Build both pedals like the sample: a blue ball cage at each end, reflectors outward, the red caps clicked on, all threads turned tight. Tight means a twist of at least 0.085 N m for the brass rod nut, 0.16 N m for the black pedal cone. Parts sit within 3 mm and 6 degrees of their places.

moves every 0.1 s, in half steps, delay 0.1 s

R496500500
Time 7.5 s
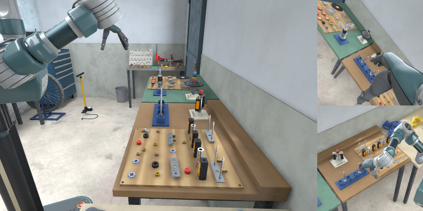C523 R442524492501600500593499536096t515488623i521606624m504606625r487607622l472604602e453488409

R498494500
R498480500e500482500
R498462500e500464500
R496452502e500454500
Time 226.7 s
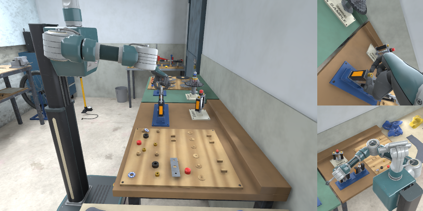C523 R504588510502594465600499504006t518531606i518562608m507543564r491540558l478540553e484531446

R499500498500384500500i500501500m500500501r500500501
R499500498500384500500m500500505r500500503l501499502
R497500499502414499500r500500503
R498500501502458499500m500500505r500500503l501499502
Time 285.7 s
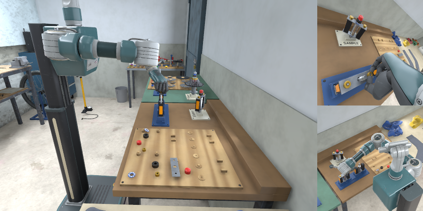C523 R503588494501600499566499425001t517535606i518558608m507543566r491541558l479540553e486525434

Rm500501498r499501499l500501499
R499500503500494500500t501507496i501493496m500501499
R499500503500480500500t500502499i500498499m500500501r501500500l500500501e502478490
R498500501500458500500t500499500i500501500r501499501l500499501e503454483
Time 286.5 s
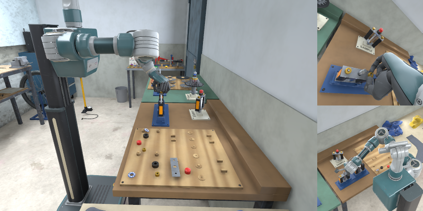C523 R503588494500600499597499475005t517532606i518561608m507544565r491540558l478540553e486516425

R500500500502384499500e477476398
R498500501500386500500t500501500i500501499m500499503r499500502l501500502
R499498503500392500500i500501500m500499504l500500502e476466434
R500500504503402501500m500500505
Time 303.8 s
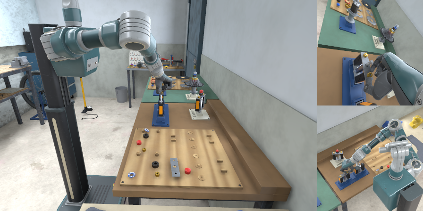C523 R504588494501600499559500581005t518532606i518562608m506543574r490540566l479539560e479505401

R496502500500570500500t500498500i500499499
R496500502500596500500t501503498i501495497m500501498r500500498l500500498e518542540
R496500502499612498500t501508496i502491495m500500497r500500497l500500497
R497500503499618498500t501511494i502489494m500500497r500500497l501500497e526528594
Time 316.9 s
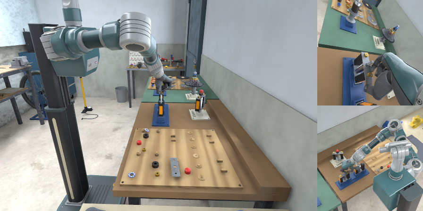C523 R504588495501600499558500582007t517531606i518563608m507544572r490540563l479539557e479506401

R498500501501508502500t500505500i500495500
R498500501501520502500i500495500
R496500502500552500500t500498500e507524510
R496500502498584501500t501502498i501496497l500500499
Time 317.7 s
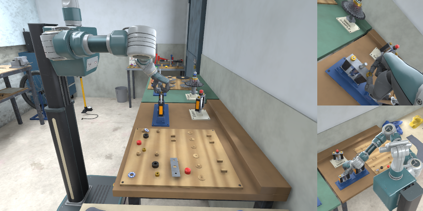C523 R503588494500600500600500509001t516534606i519557607m507544571r491540563l479539557e483514410

R496500506498622501500m500500497e511542601
R494500507498622501500m500500497r500500497l500500498
R496500506498588501500m500500497r499500497l500500498e499548564
R496500506498542501500
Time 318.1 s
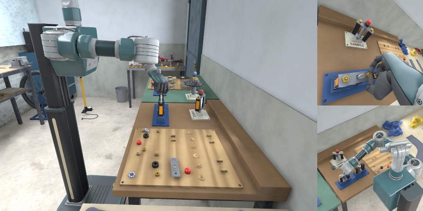C523 R503588494501600500573499431001t513534606i521557608m507544567r491540560l479540554e486522430

Rt508512493m500500497r500501498l500501498
hold
hold
Rm500501499r499501499l500501499
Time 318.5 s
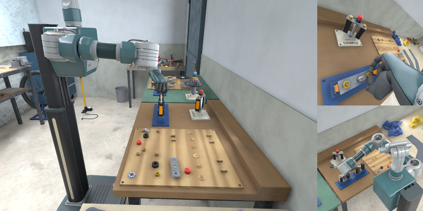C523 R503588494501600500566499425001t514535606i521557608m507544564r490541557l479541552e486526433

R499500503
hold
Rt507512493m500501499r500502499
hold
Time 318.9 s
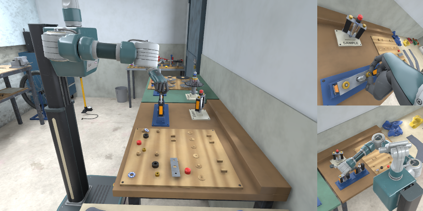C523 R503588494501600500566499425002t515535606i521557608m507545563r490542556l478542551e486526433

hold
R499500507500502500500t504506497i500494497
R500500509t499500500i500499500r500499500
Rt500499500i500501500
R500500509498500501500t500498500i500502500
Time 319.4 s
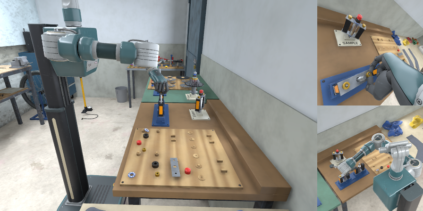C523 R503588494501600500565499424002t514534606i521558608m507545562r490542556l478542551e486526433

Rt501497501i500502500
Rt500496501i500502500
Rt500497500i500502500
Rt500500499
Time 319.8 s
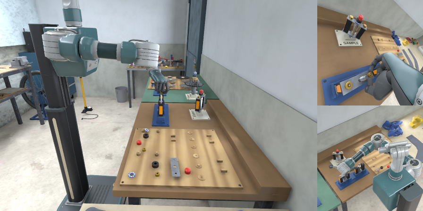C523 R503588495501600499565499424008t514531607i521561608m507545562r490542556l478542551e486526434

hold
R497494499t501498500i499505500m500499505r500500503l500499503
R499476498t501491500i497510499m500498507r500499504
R499458489500498500500t501492501m500498507r500497505l501497504e502472486
R501450469502492499500t501495500m500500506r500499505l501499504e502454462
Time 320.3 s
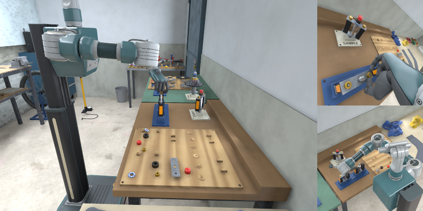C523 R503586494500600499565499424013t515527606i519567608m507544567r490542559l478541553e486525434

R503452444502488499500i499501500m500500505r500500504l501499504
R504462414502482499500r500501503
R503474397502478499500i499500500r500500502l500500502e481468383
R499484388501476497500r500500502e469470371
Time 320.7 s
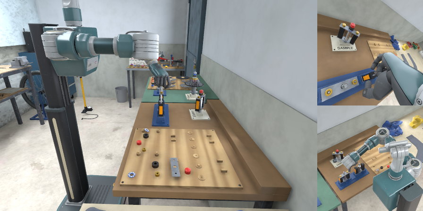C523 R504577484501600500571499430020t516522606i517571608m507543574r490540564l479539558e485517421

R496490387501476497500e456478366
R492496387500474500500e442486366
R490500388500474500500e428492368
R486506388502476499500e412498371
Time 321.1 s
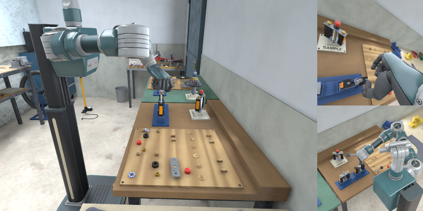C523 R504575460502600502583499443020t516522606i517571608m507543574r490540566l479539559e477512393

R484510389502476499500e397500372
R482510389502476499500
R480514390502476499500
R478518391502476499500
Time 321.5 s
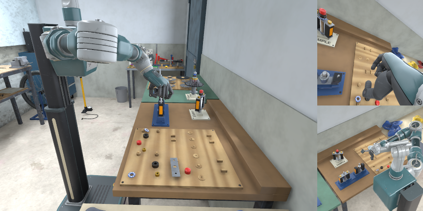C523 R500576436501600503591500459020t516522606i517571608m507543574r490540566l479539559e456512367

R476518390501476497500
R474520391501476497500
R472522392502478499500
R470524393502478499500
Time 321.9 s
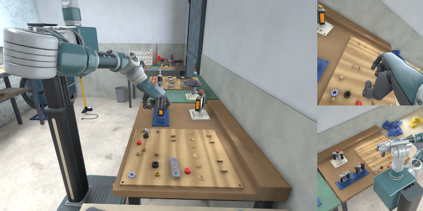C523 R496581414501600505597500476020t516522606i517571608m507543574r490540566l479539559e425516350

R467526396502476499500
R464530398502476499500e373518501
R462534399500478500500e390520509
R461538401500478500500
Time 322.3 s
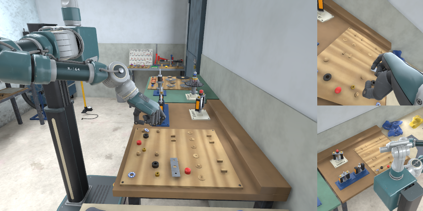C523 R489586392500600507600500492020t516522606i517571608m507543574r490540566l479539559e396520346

R463542405502478499500
R462552412502480499500
R465560424500482500500
R472564445500486500500
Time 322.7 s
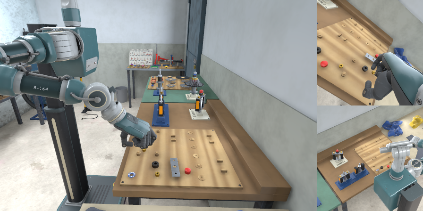C523 R481596371499600509600500507020t516522606i517571608m507543574r490540566l479539559e381521348

R481560465500490500500
R489550485
R495534498
R497516503
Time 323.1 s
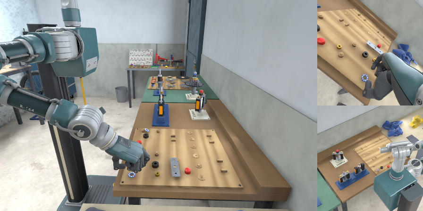C523 R477608362498600509599500514020t516522606i517571608m507543574r490540566l479539559e382520348

hold
R500498504
hold
R500500504
R502504504
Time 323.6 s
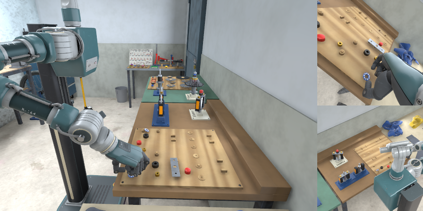C523 R476610362498600509599500515020t516522606i517571608m507543574r490540566l479539559e383520348

R502508504497500499500
R500510504
R498510505
R499512503
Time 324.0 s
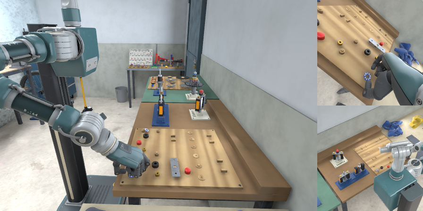C523 R477612363499600508599500515020t516522606i517571608m507543574r490540566l479539559e385520348

R499512503
R499512503
R500508504
R498506505
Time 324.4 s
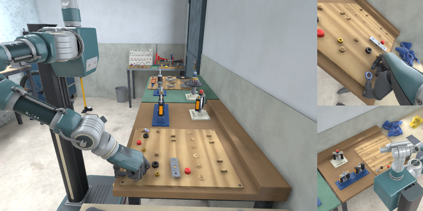C523 R477615362499600508599500515020t516522606i517571608m507543574r490540566l479539559e386520347

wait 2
R499498503
hold
Rt501504500i501496500
Rt501505500i501495500
Ri501495500
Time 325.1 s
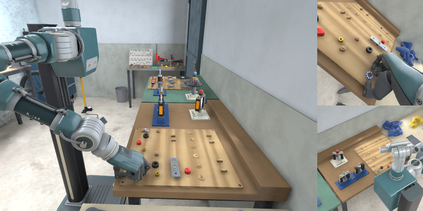C523 R477616362499600508599500515019t516523606i517571608m507543574r490540566l479539559e387520347

Ri500495500
Rt500501500i500495500
Rt500502500i500495500
Rt500503500i500495500
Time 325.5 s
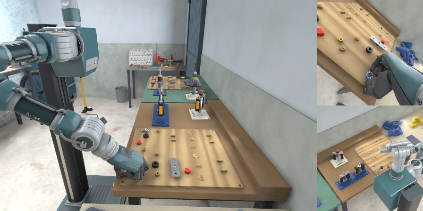C523 R477616362499600508599500515011t517527606i518564608m507543574r490540566l479539559e387520347

Rt500501499i500499499
Rt501503498i501497498m500500498r500500498l500500499
Rt501507497i501494496m500500497r500500497l501500497
Rm500500497r500500497
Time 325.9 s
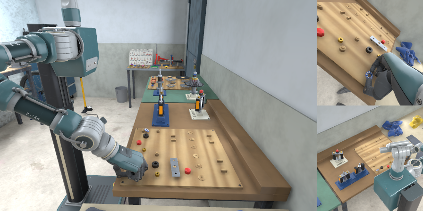C523 R477616362499600508599500515010t517528606i518562608m507543574r490540566l478539559e387520347

Rt500507497i501491496m500500497r500500497l501501497
Rm500500497r500500497
Rm500500497r500500497l500500498
Rm500500497r500500497l500500498
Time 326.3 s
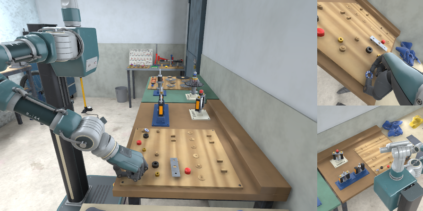C523 R477615362499600508599500515009t518529607i518563608m507543569r490540561l479540555e387520347

R500494504
R500478504m500500497r500501497l500501498
R501458511
R505438526
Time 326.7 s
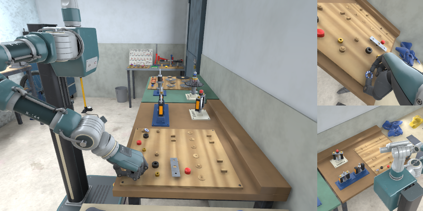C523 R477614362499600508599500515009t518529607i518563608m507543566r490541558l479540553e386520347

R511430543i502491496m500501498r499501499l500501499
R519430566
R524440581
R528448593m500501499r500501499
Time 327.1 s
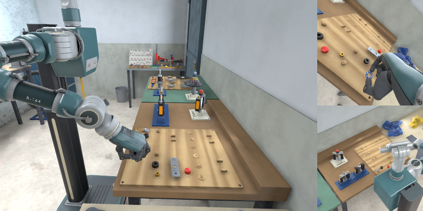C523 R479601370499600508599500514009t518529607i518563608m507544563r490542557l478541551e382520348

R526456598
R525464603
R525468603
R524472605
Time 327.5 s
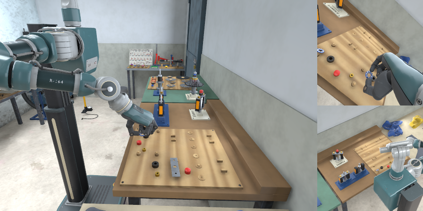C523 R485591389499600507599500514010t518529607i518563608m507545562r490543556l478542551e391520347

R523472606
R523476606
R522478604
R518480606e610488518
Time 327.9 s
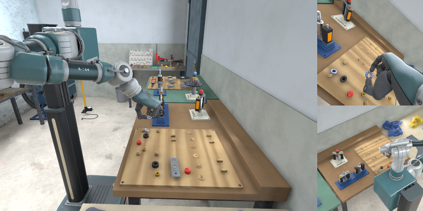C523 R491586411499600507599500514010t518529607i518563608m507545562r490543556l478542551e409520347

R518480606e615484529
R518480606e615484539
R516482607e612494547
R516482607e611492559
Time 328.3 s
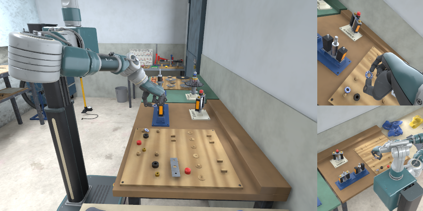C523 R495582432499600507599500514010t518529607i518563608m507545562r490543556l478542551e434518353

R515484608e606496568
R515486608e601492575
R513488609500498500500
R513488609
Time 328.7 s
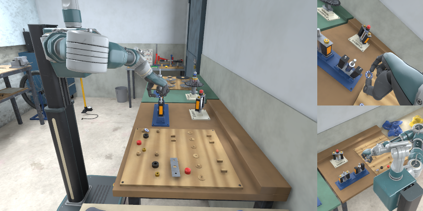C523 R499579454499600507599500514010t518529607i518563608m507545562r490543556l478542551e457516367

R510492608
R510490608e568498601
R508494609e560494602
R507496607
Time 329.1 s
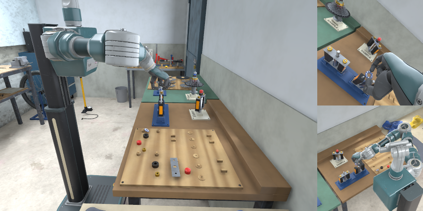C523 R502577476499600507599500515010t518529607i518563608m507545562r490543556l478542551e474516387

R504500599
R502504585
R501508568
R500514542e512510541
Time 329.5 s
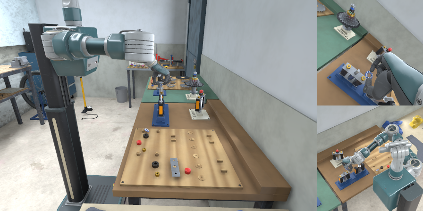C523 R504577498499600507599500515010t518529607i518563608m507545562r490543556l478542551e483518410

R499516522e506506522
R499510507
hold
hold
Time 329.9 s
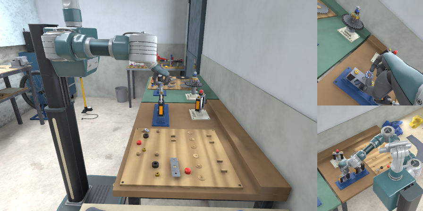C523 R504579502500600507599499515010t518529607i518563608m507545562r490543556l478542551e484518413

hold
R498502501
R498504501
R497504499
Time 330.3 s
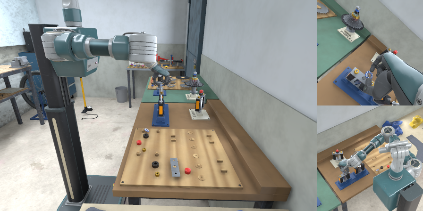C523 R504579502500600507599499515010t518529607i518563608m507545562r490543556l478542551e484519413

R498506501
R498506501
R497506503
R497506503
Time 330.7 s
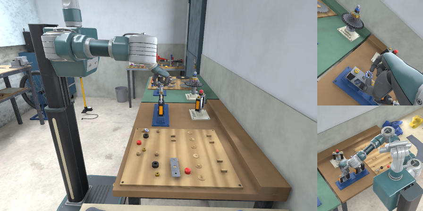C523 R504581502500600507599499515010t518529607i518563608m507545562r490543556l478542551e484519412

R499506503
R498506501
R498508501
R496510502
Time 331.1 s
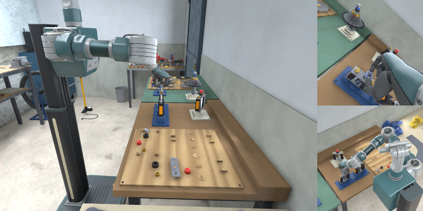C523 R504582502500600507599499515010t518529607i518563608m507545562r490543556l478542551e484520413

R499510503
R499512503
R499512503
R496512502
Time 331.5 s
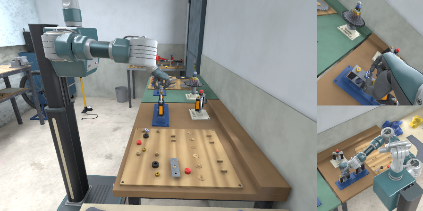C523 R504585502500600507599499515010t518529607i518563608m507545562r490543556l478542551e484522413

R496512502
R498512501
R499512503500502500500
R499510503
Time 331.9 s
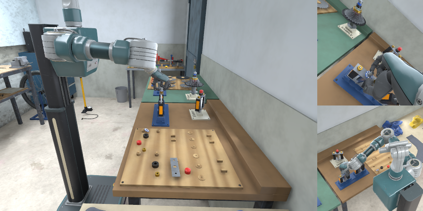C523 R504587502500600507599499515010t518529607i518563608m507545562r490543556l478542551e484524413

R499506503
R498504501
hold
hold
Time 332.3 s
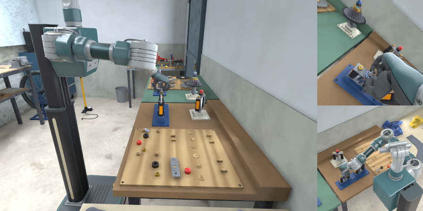C523 R504589502500600507599499514010t518529607i518563608m507545562r490543556l478542551e484525413

R499500503500498500500t500506497
Rt500503499i500496499
Rt500499500i500501500
hold
Rt500498500i500502500
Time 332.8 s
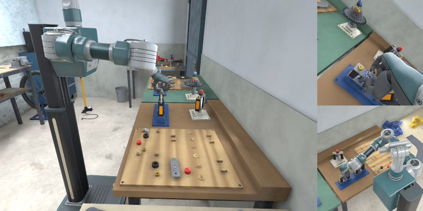C523 R504589502499600508599499515011t518529607i518563608m507545562r490543556l478542551e484525413

Rt500497500i500503500
Rt500496500i500504500
Rt499496500i499505500m500499505r500500503l500499501
Rm500498507r500499504l501498505
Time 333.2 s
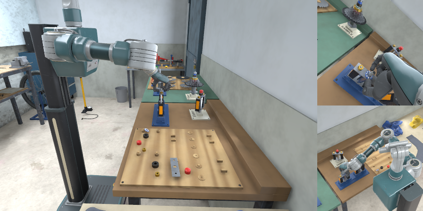C523 R504589502499600508599499515016t518525607i518567608m507545562r490543556l478542551e484525413

R496494502m500499508r500498507l500499504
R496478502t500499499i500502499m500500506r500499504l500499503e501480497
R498460501i500502499m500500504r500501503l500500502
R498452496499498498500t500499500m499500503r500500502
